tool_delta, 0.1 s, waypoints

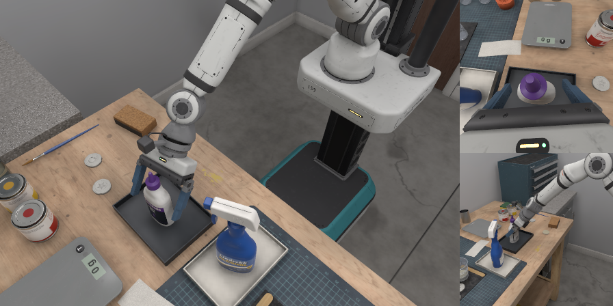R -166 665 400, -34 78 -53, -84 0 54, 106. Camera 1644, 0 78 63, 100 1 0

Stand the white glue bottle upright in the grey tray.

R503500438500500500500
